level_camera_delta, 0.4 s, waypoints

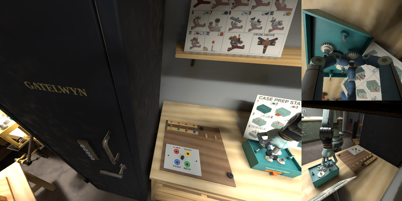R 647 597 319, 21 96 20, 34 -27 90, 14, tips 0 -15 132, 13 7 132, -13 7 132. Base. Camera 1567, 0 65 76, 100 0 0

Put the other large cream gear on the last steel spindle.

R499503498500500500486t500508494i487492490m513493490 B500500500
